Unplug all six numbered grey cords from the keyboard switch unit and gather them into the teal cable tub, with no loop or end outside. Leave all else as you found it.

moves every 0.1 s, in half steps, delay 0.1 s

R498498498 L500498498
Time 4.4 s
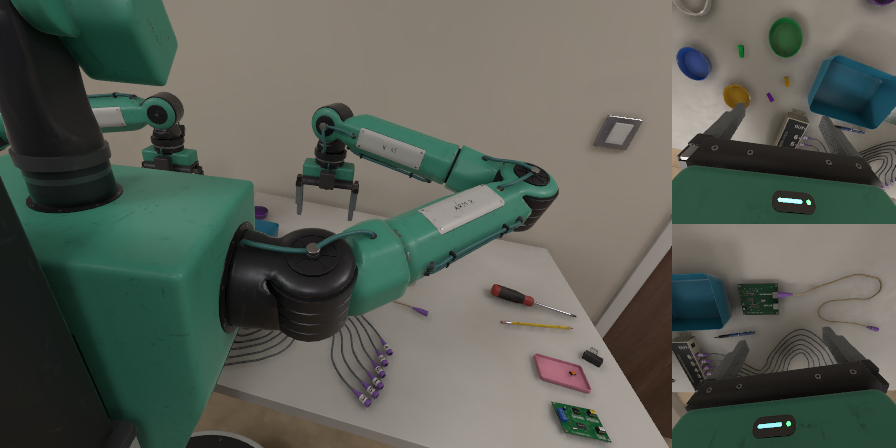C529 R501592420500600499600500493110e583550378 L408598436500600499600500493110e317556419

B496501496
B485503487
B470506475
B457509465
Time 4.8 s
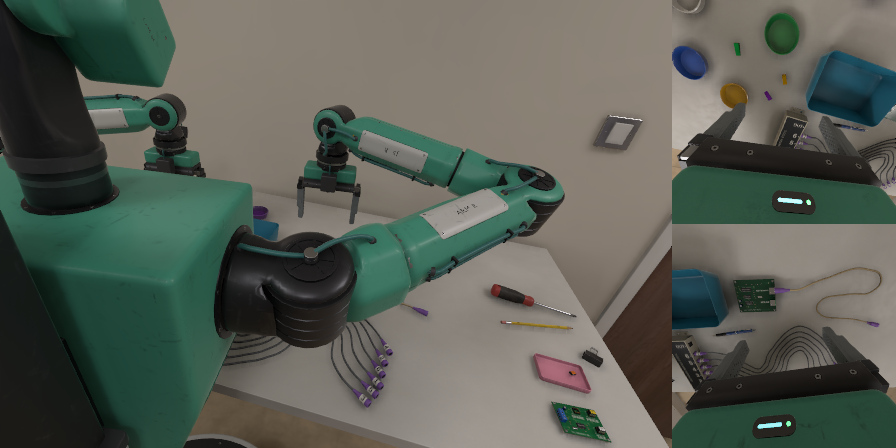C529 R503592415500600499600500491110e583550373 L410599433500600499600500490110e318556418

B448511458
B445512454
B445512453
B450511457
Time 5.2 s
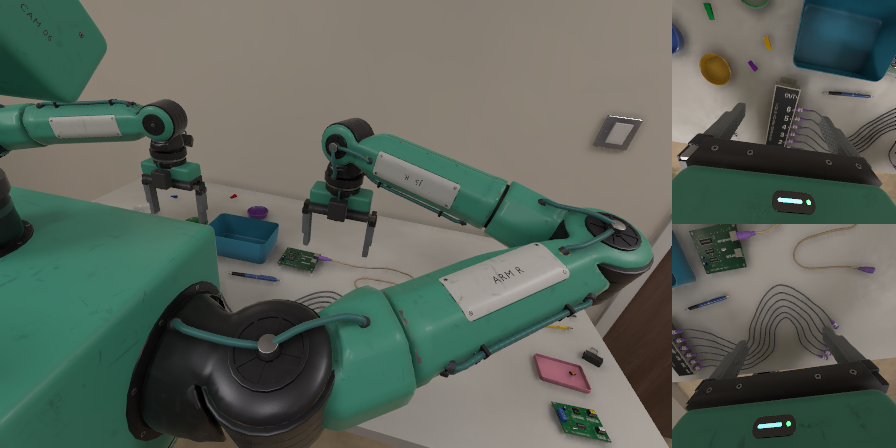C529 R508591382500600500598500478110e583550333 L418598412499600500597500477110e325556411

L498502502 B458509464
B470506474
B484503487
R501502504
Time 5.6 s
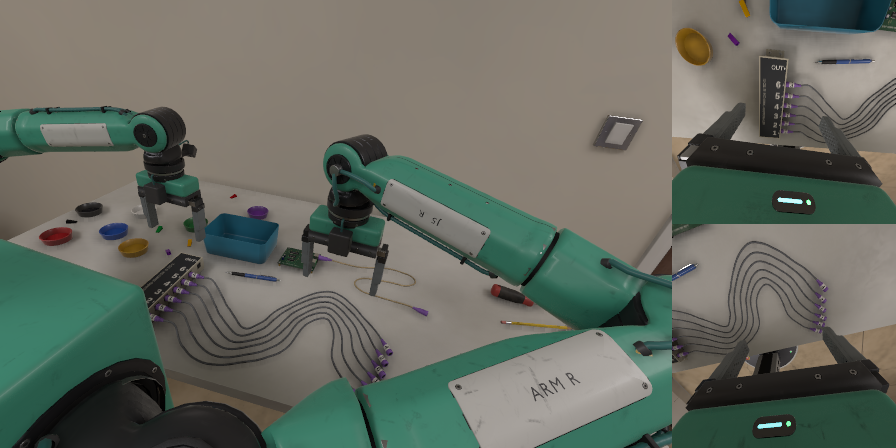C529 R509591359500600500595500469110e579550300 L423598397499600500595500468110e331556404

hold
hold
hold
hold
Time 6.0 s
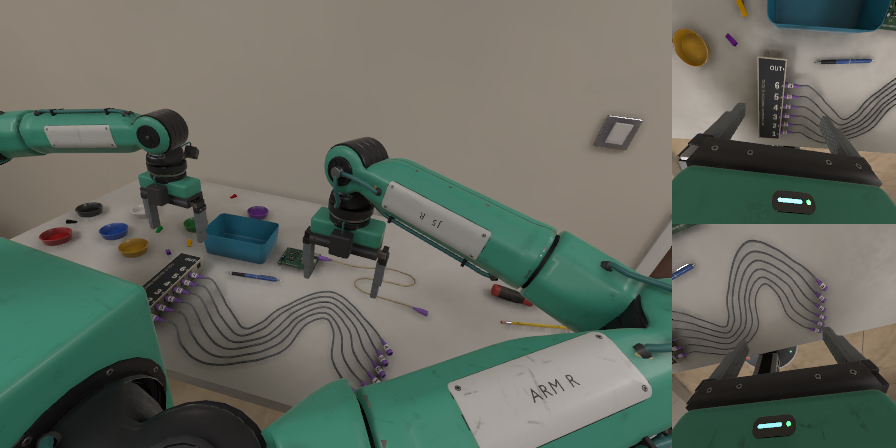C529 R510592359500600499595500469110e578550298 L423598398499600499595500468110e331556404

hold
hold
hold
hold
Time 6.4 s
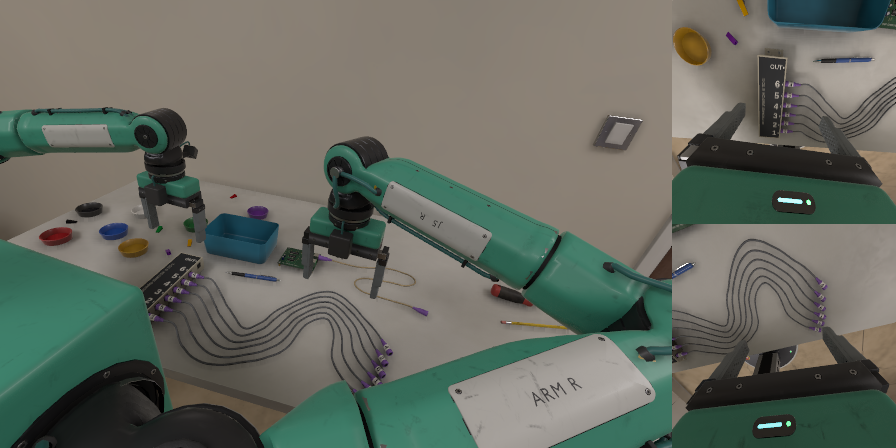C529 R510592359500600499595500469110e578550298 L423598397499600499595500468110e331556404

R521498491 L498502492500508500460
R546498487 L501506485500518500460
R574498481 L503512477500528500460
R593498476 L501516471500534500460
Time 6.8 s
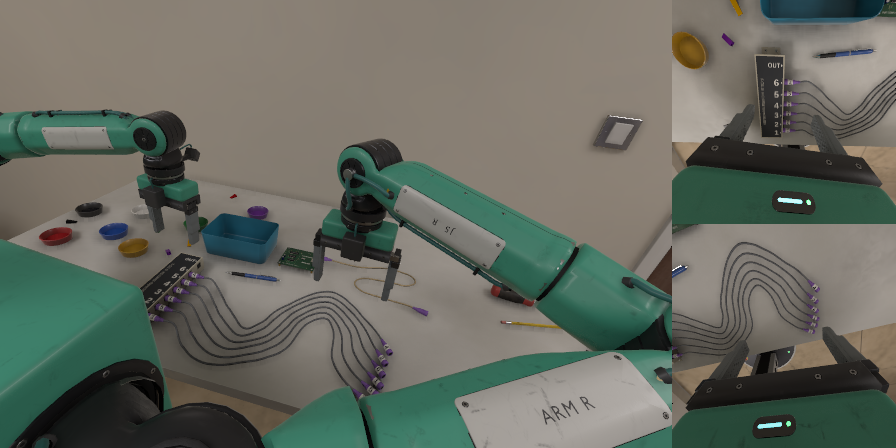C529 R516592357500600499595500469110e580551293 L423599396499600499592500460074e332557404

R603498474 L501518469500538500460
R604498472 L503516469502540500473
R602498472e503514425 L503516469502538500500
R603498474e501512432 L501518469500538500500
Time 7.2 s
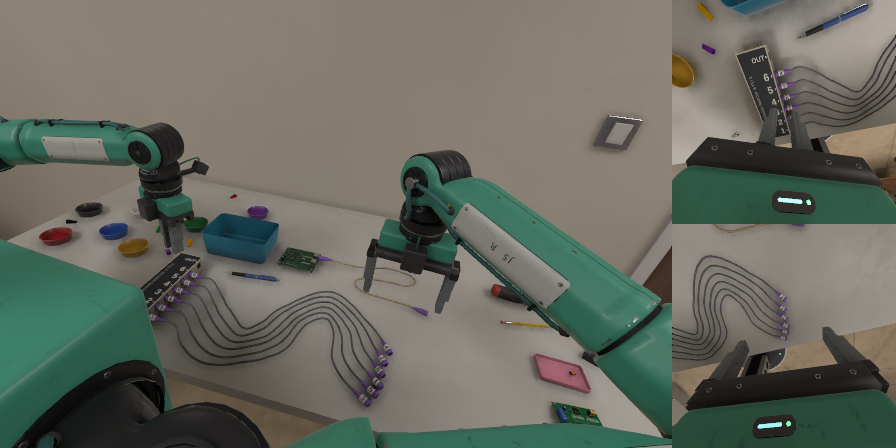C529 R539592352499600499595501469110e583557275 L424603389499600500576501436020e333559405

R601498474e499514441 L499518471500538500500
R599498475e497514451 L499518471500540500500
R579498479e496506466 L501518469500538500500
R556496485 L501518469500538500500
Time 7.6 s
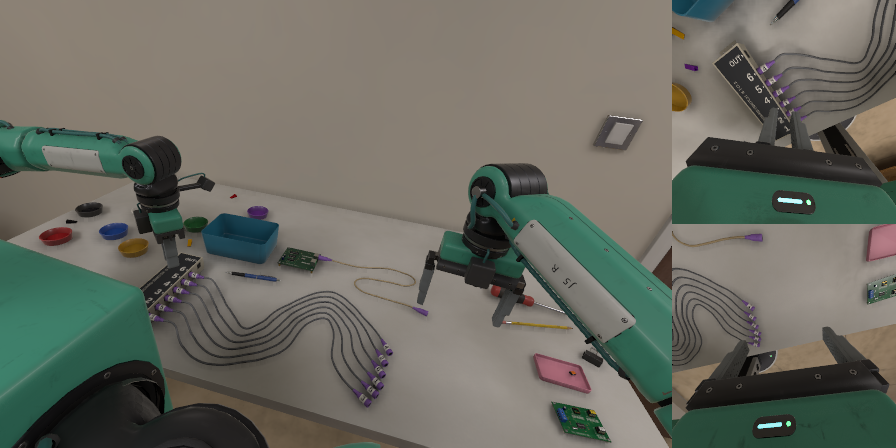C529 R561592347499600499595501469110e582559261 L424607383499600500555501416020e335562405

R527496492 L501518469500538500500
L499518469500540500500
R498498499 L499518471500538500500
L501516471500538500500
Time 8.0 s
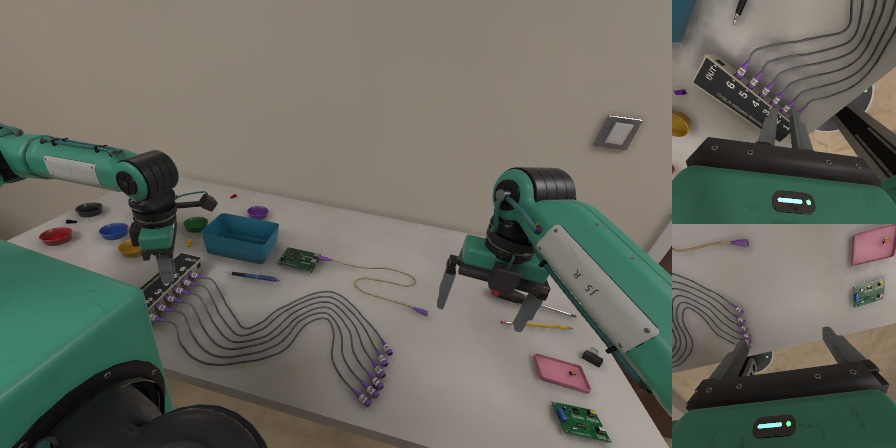C529 R566592346500600499595500469110e582560258 L425612377499600501528501404020e337564406

L501516469500540500500
L501518469500538498500
L501518469500538498500e511506504
Re501500506 L499516471500536500500e515506505
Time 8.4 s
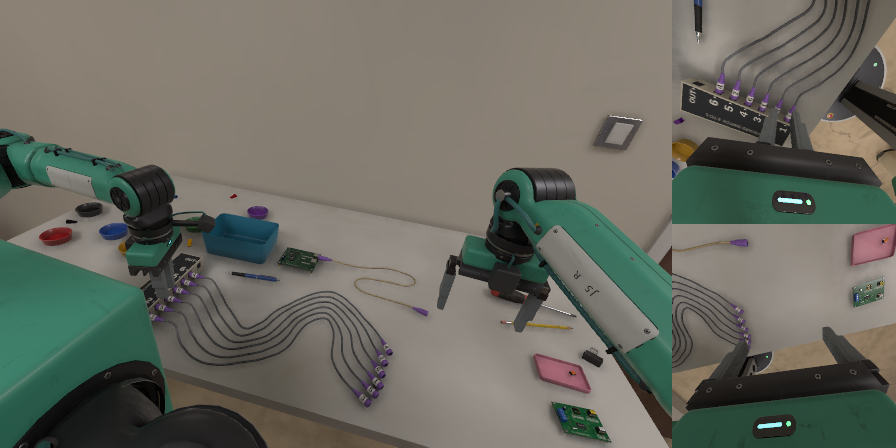C529 R566592346500600499595500469110e582560257 L426616370500600500499500400020e340567407

L500512475500530500500e513508503
L500508482500522500500
L498506490500512500500
hold
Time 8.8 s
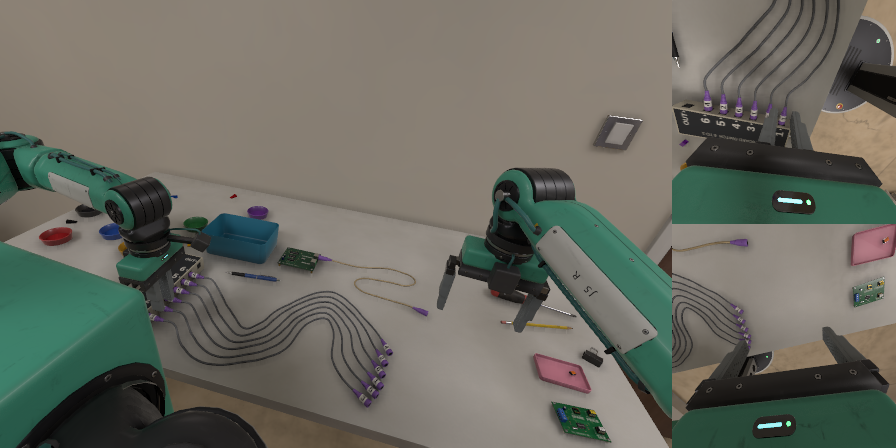C529 R566592346500600499595500469110e582561258 L426618366500600500479500402020e343568408

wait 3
R496496499 L498498499
L495498497
R496496499
L498498499
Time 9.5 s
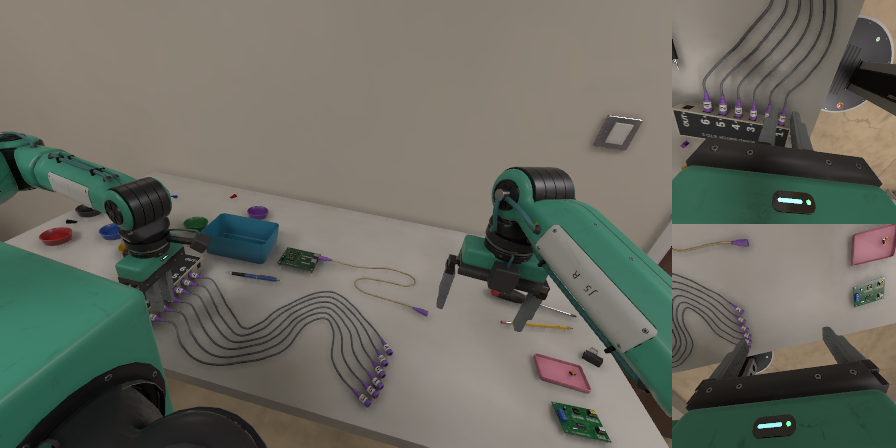C529 R566591346500600499595500469110e582560258 L426618366500600500479500402020e343569408

hold
hold
L474518502500502500500
L452536507500504500500
L456540506500504500500
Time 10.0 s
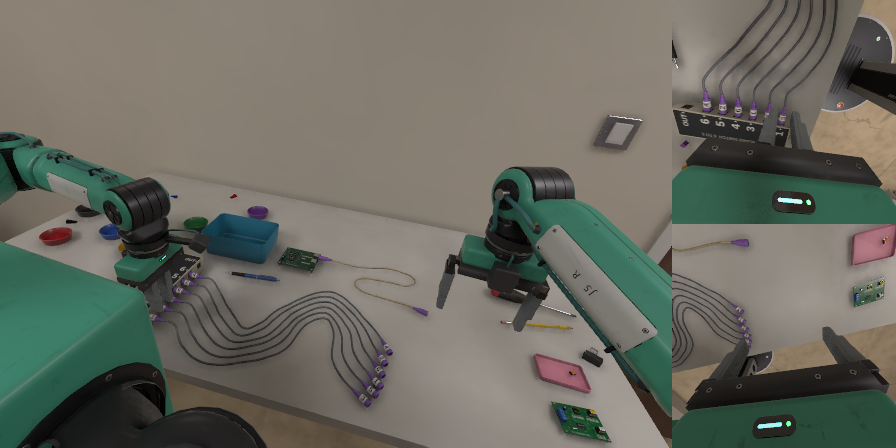C529 R566592346500600499595500469110e582560258 L424620366500600500478500402020e341569407

L476536502
R500498498 L492534500
L498536499
L498528500
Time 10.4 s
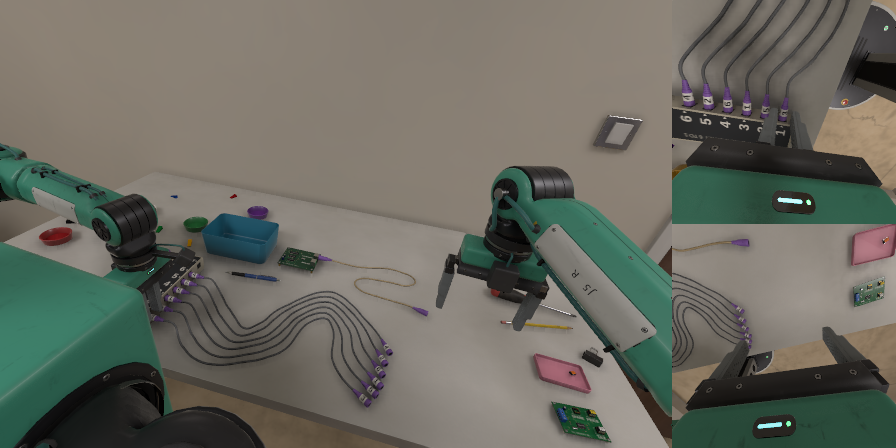C529 R566591346500600499595500469110e582560258 L418628367500600500476500403020e334575405

L498520499
L498510499
L498502499
hold
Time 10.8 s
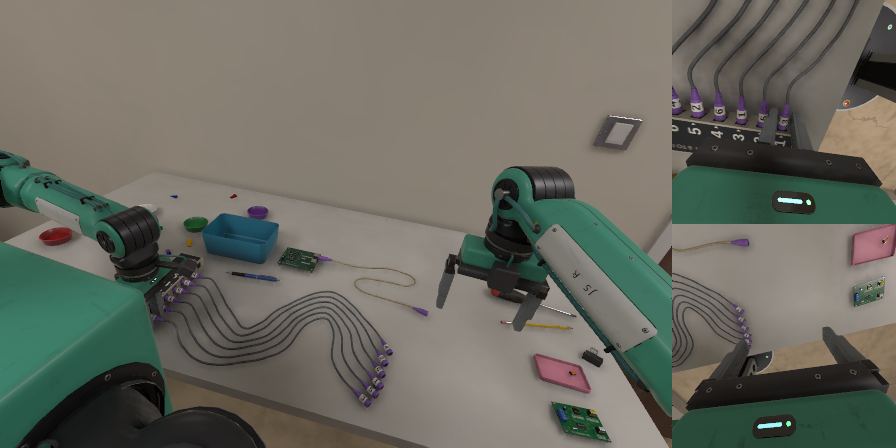C529 R566591346500600499595500469110e582560258 L419633367500600500476500403020e334578404

hold
L498498499500500500481
hold
hold
hold
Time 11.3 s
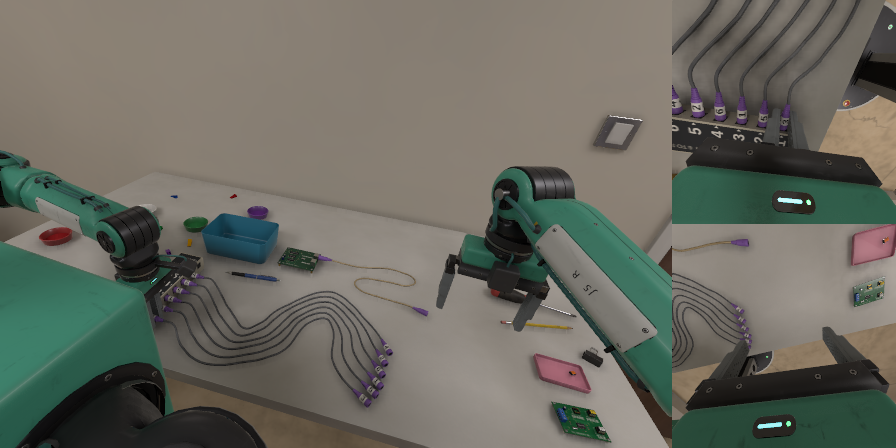C529 R566591346500600499595500469110e582560258 L418633367500600500476500403012e334578404

L500498498
L505498497
L513498495
L527498492
L534500486
L531502485
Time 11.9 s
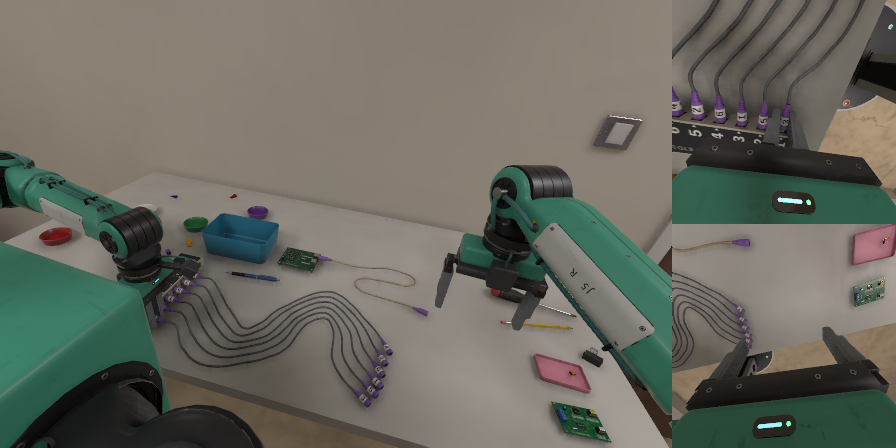C529 R565591346500600499595500469110e582560258 L421633366500600500476500403012e337578405

L520502487
hold
hold
hold
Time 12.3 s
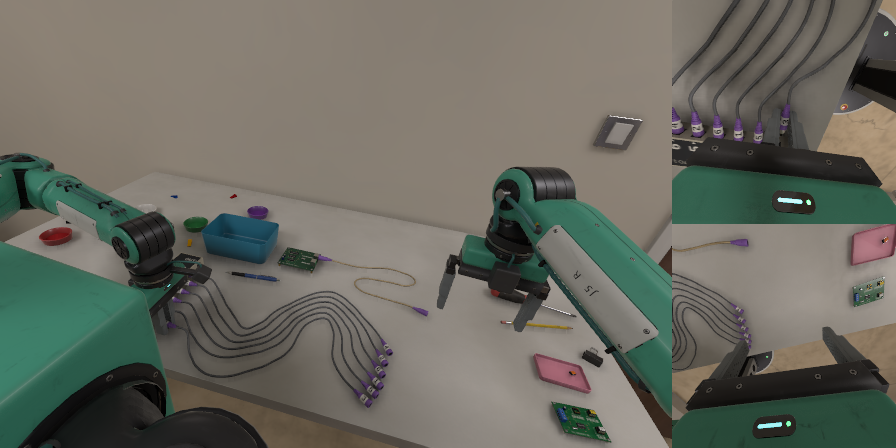C529 R566591346500600499595500469110e582560258 L426633364500600500476500403012e343579407

hold
hold
L498492499500500500510
L498480499500500500507
L495462503
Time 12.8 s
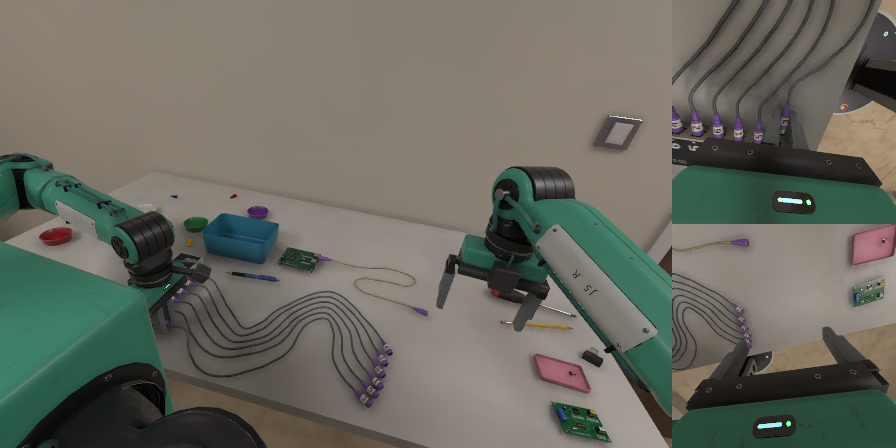C529 R566591346500600499595500469110e582560258 L426633364500600500476500403018e343579407

L491452512
L478462536
L467484553
L473510541
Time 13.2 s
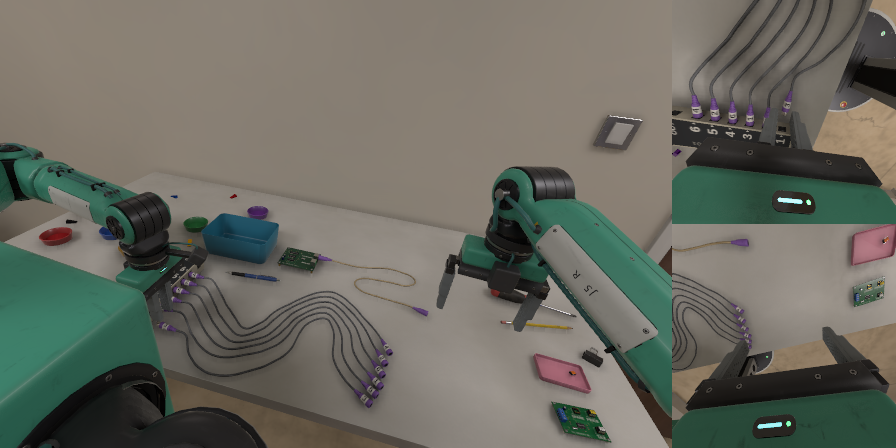C529 R566591346500600499595500469110e582560258 L423625368500600500476500403019e339574406

L486530518e480508492
L497538505
L500536500
L498524499
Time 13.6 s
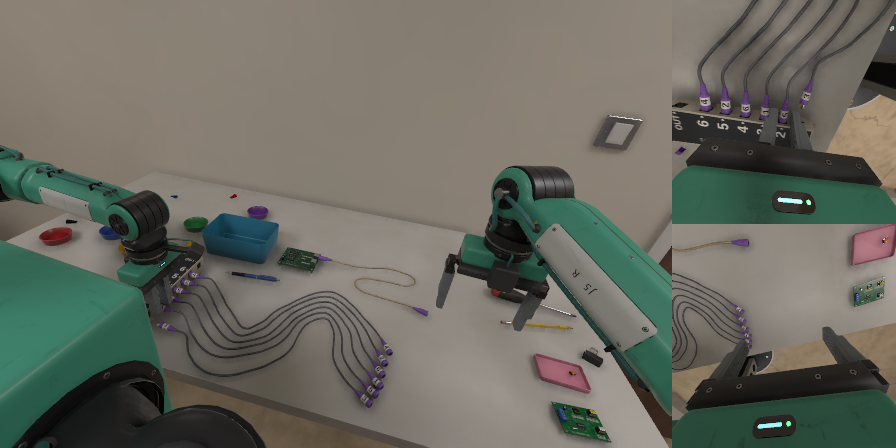C529 R566591346500600499595500469110e582560258 L420630374500600500476500403019e332575404

hold
hold
hold
hold
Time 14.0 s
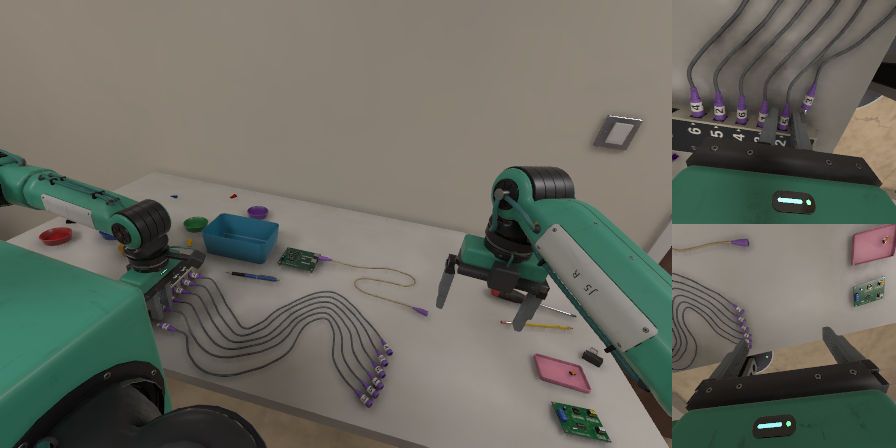C529 R566591346500600499595500469110e582560258 L420633374500600500476500403019e332577404

L498498499500500500481
hold
hold
hold
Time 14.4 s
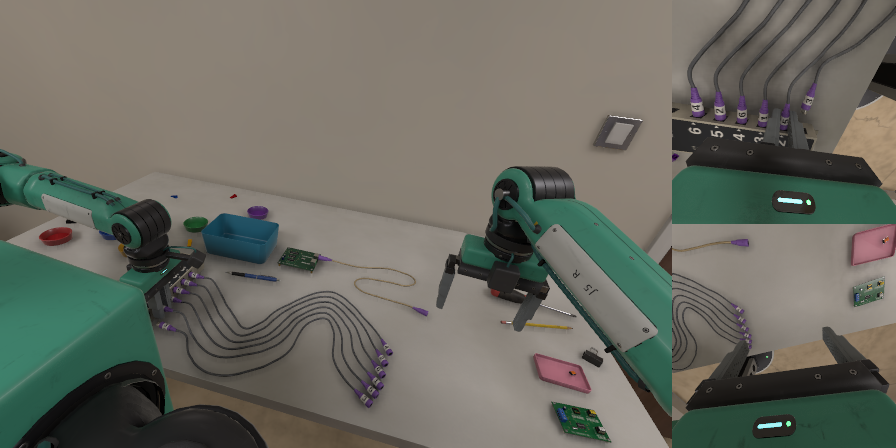C529 R566591346500600499595500469110e582560258 L420633374500600500476500403012e332577404

hold
L501498498
L507498496
L519498494
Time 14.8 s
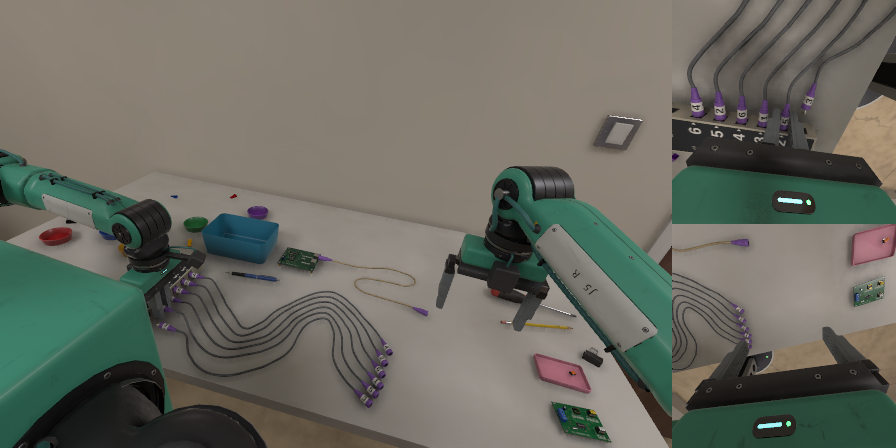C529 R566591346500600499595500469110e582560258 L420633374499600500476500403012e333577404

L530498489
L534500486
L525502486
L514502489
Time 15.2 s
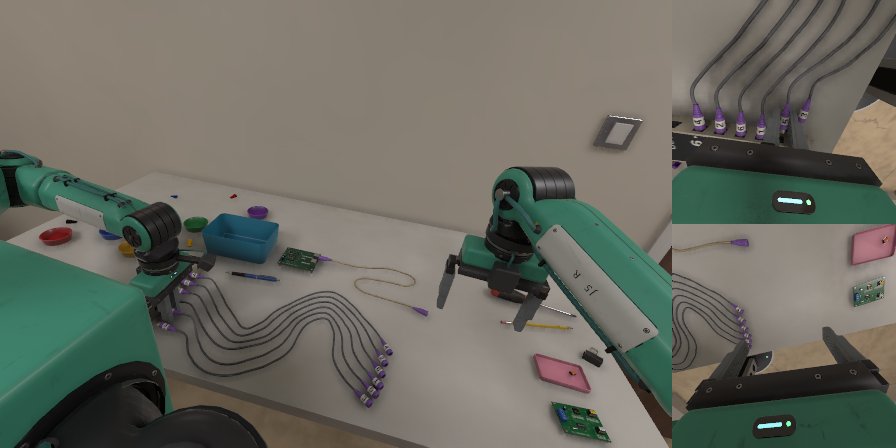C529 R566591346500600499595500469110e582560258 L426633372499600500476500403012e339578406

hold
hold
hold
hold
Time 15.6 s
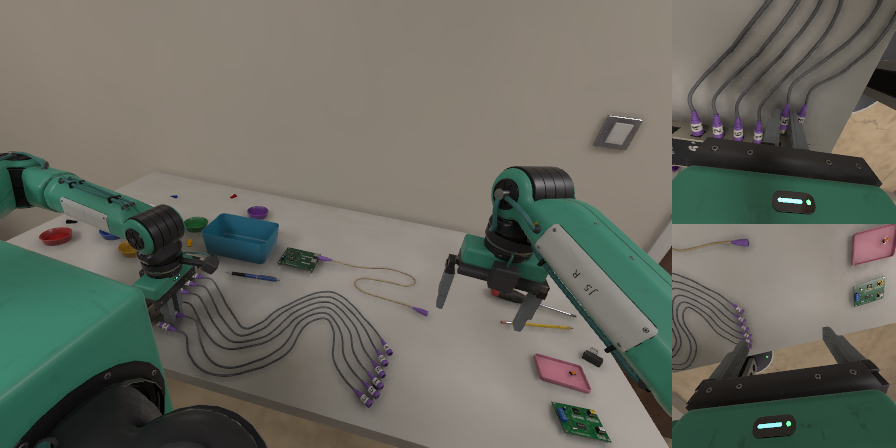C529 R566591346500600499595500469110e582560258 L427633371500600500476500403012e342578406

hold
hold
hold
L498488499500500498510
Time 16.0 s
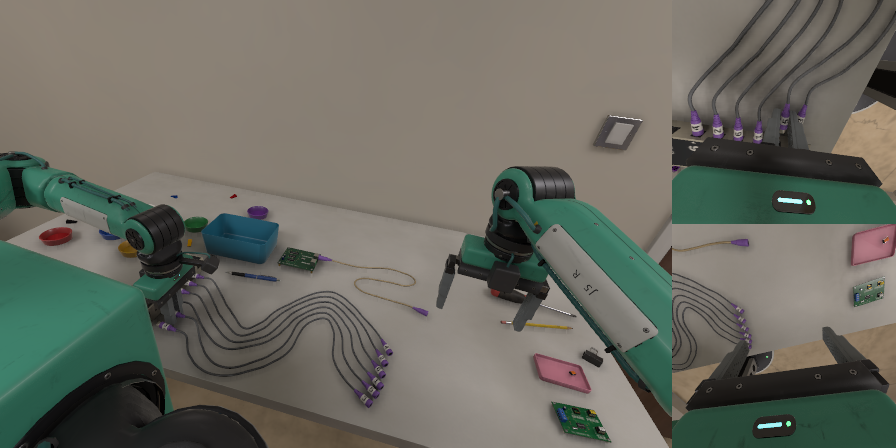C529 R566591346500600499595500469110e582560258 L427633371499600500476500403012e342578406

L498470499500498498507
L500436498500488500500
L510410498502474500500
L539420493500456500500
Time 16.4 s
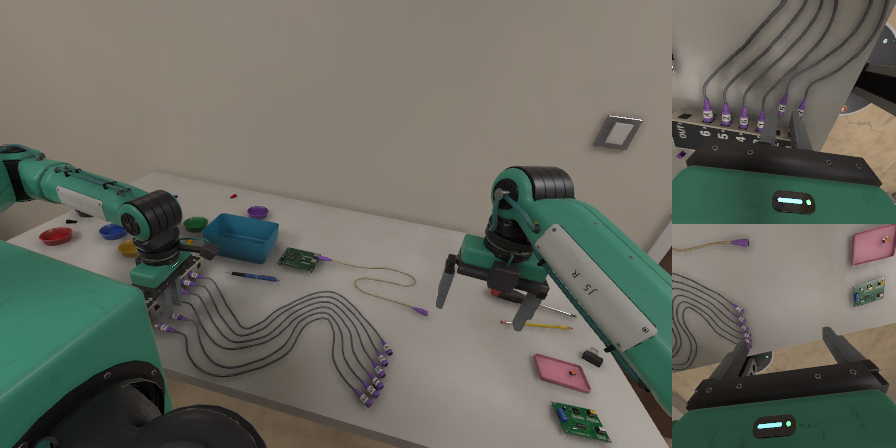C529 R566591346500600499595500469110e582560258 L427624371500600500483500401019e342575407

L571446488500442500500e586464515
L593476484500438500500e606476512
Re500496502 L603494484500438498500
L605502484500436498500
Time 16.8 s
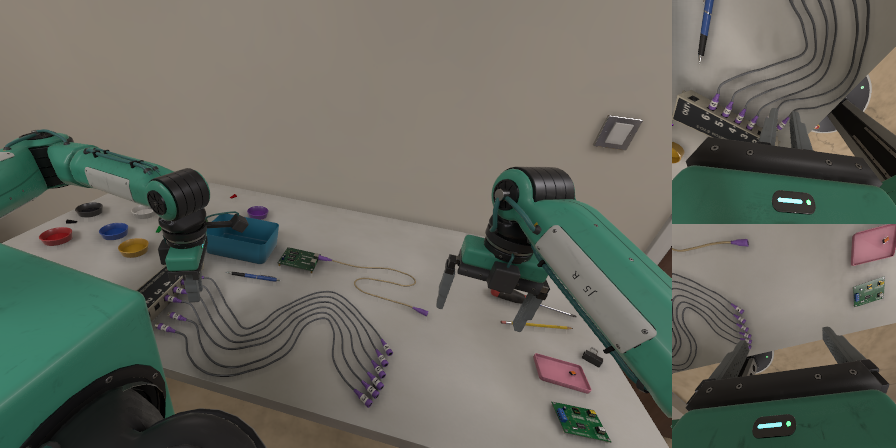C529 R566592346500600499595500469110e582561258 L444614369500600500525500403019e358567410

L603504484500436498500
L603508484500436498500
L603506484500438498500
L603506484500438498500
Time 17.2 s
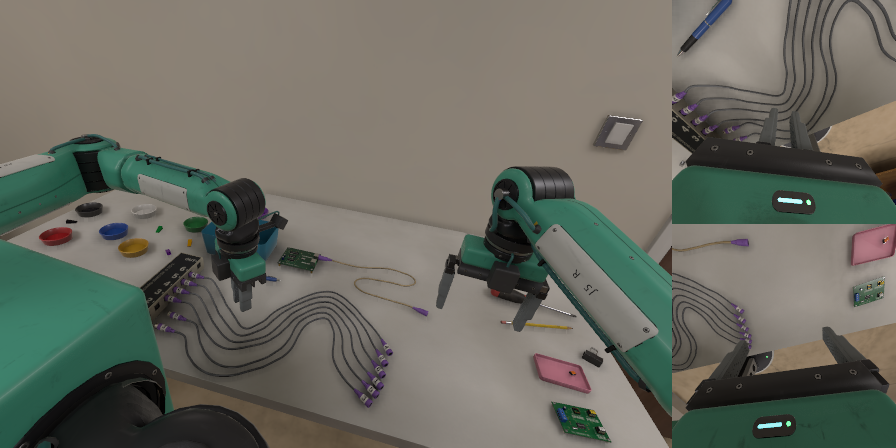C529 R566591346500600499595500469110e582560258 L467615366499600500567500425019e382566408

L599504485500438498500
L581504487501448498500
L557504491501464498500
L528502496501482498500
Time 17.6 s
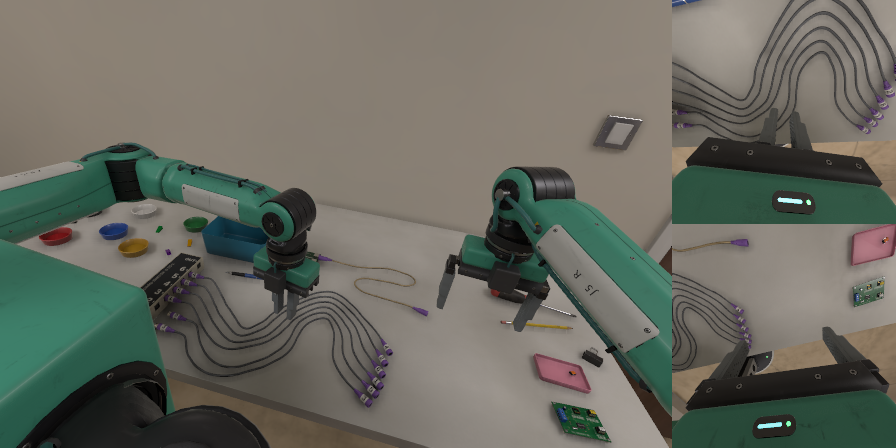C529 R566591346500600499595500469110e582560258 L487617363499600500591501458019e401567403

L508500498
hold
hold
hold
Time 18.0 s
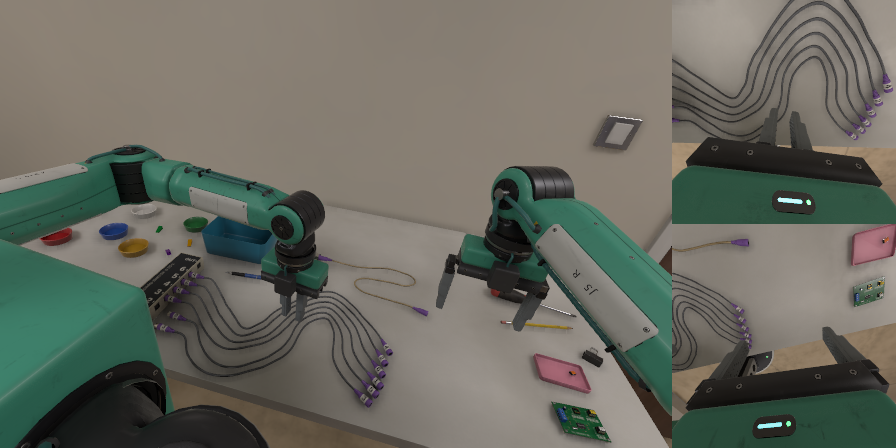C529 R566591346500600499595500469110e582560258 L489617363500600501593500463019e405567401

hold
hold
hold
hold
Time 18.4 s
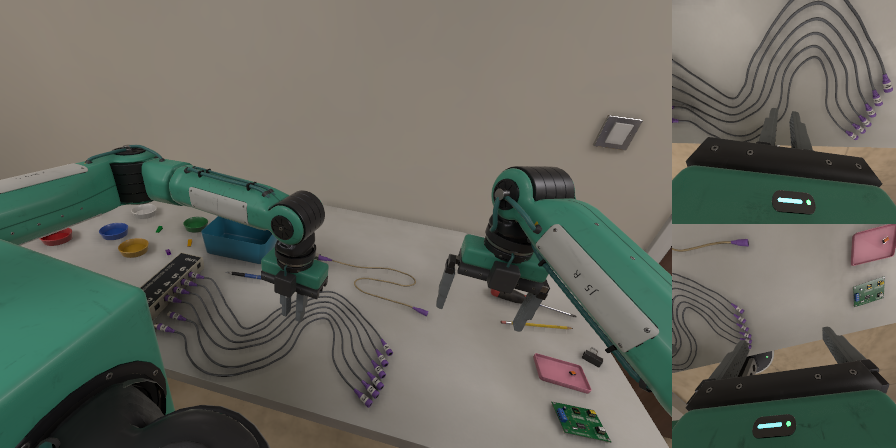C529 R566591346500600499595500469110e582560258 L489617363500600501593500462019e405567401

L498500500500500500508
L498516500
L498534499
L498546499
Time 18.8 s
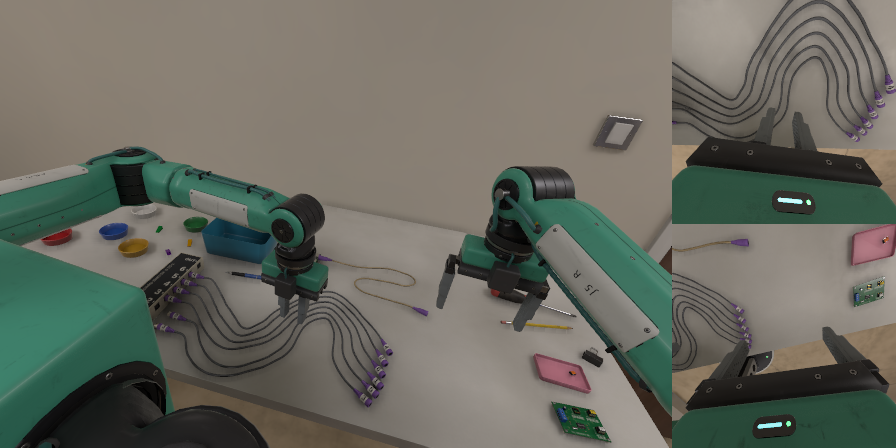C529 R566591346500600499595500469110e582560258 L489619363500600500593500462027e404568401

L498550500
L498548499e501522498
L498540499
L498528499
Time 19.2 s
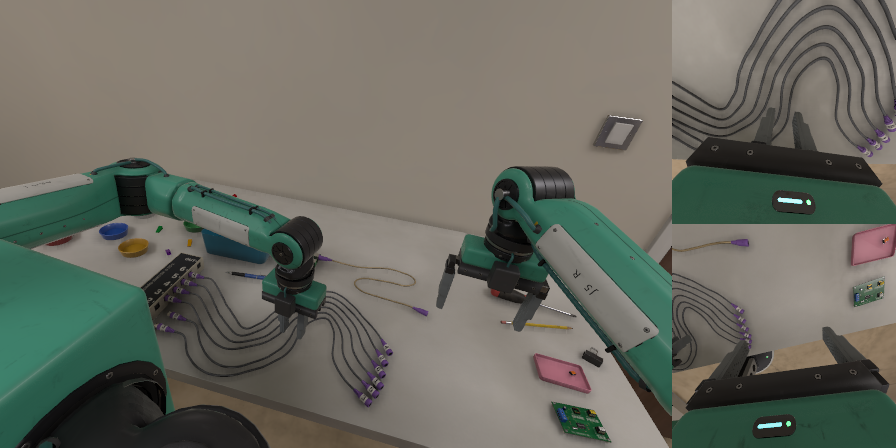C529 R566591346500600499595500469110e582560258 L489630363500600500593500462027e404573401

L498520500
L498512500
L498506499
hold
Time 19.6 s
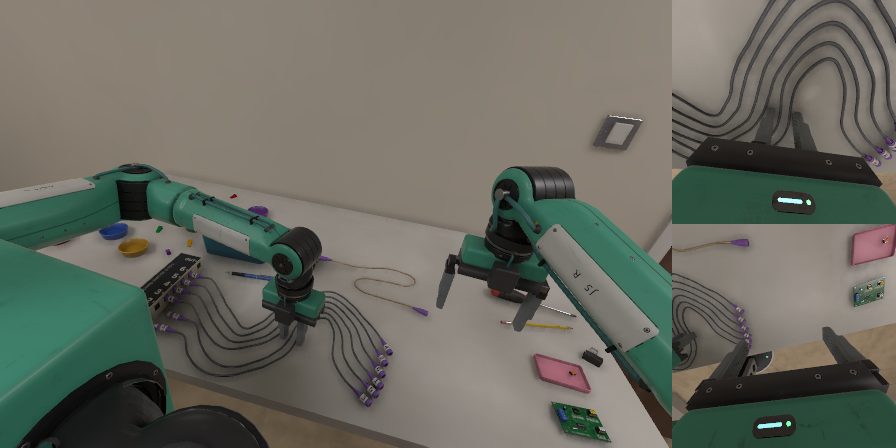C529 R566591346500600499595500469110e582560258 L489634363500600500593500462027e404576401

L498500499
hold
hold
hold
hold
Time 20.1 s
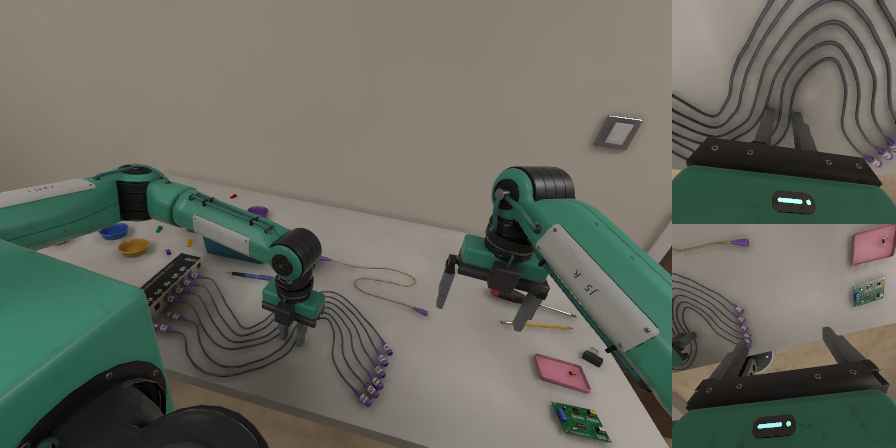C529 R566591346500600499595500469110e582560258 L489635363500600500593500462027e404576401

L498500499
L498506499
L498508499
L498498499
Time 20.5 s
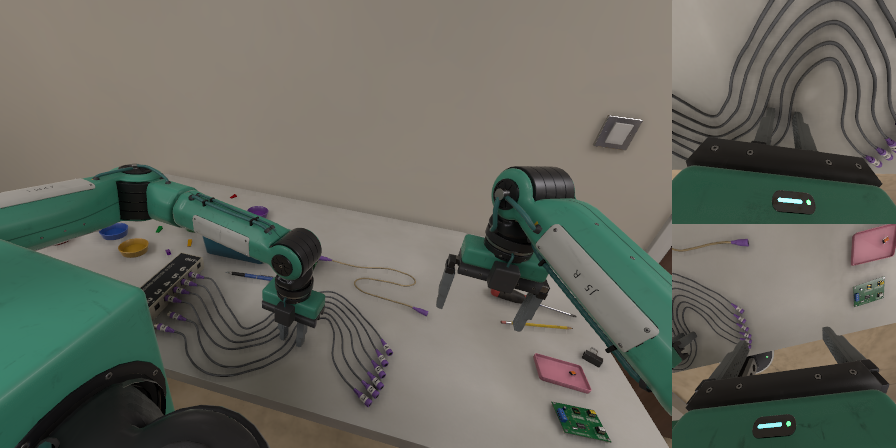C529 R566591346500600499595500469110e582560258 L489635363500600500593500462027e404576401

hold
hold
hold
hold
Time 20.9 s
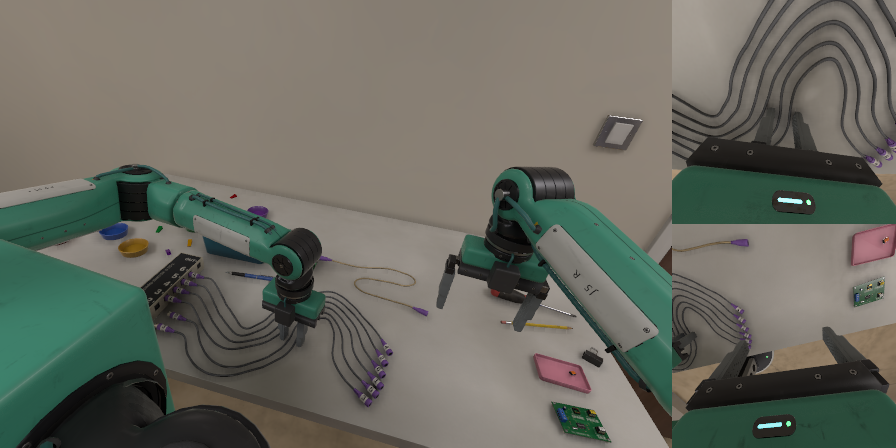C529 R566591346500600499595500469110e582560258 L489635363500600500593500462027e404577401

hold
hold
L498498499500500500480
hold
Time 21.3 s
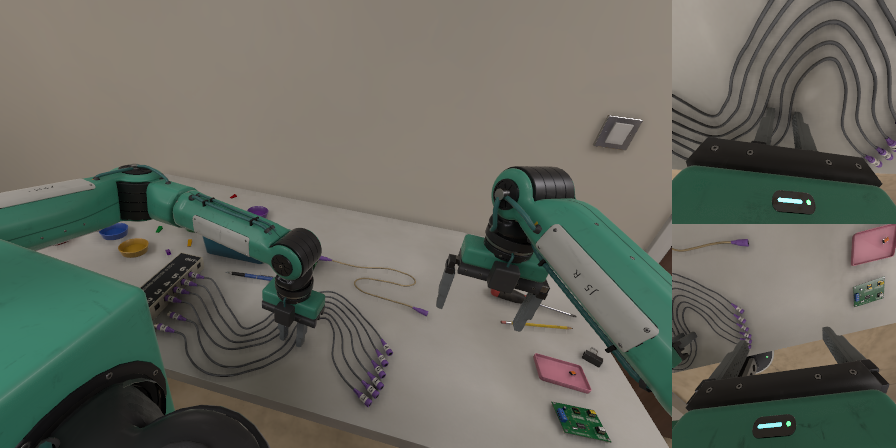C529 R566591346500600499595500469110e582560258 L489635363500600500593500462027e404577401

L500500500
hold
hold
L498500499
hold
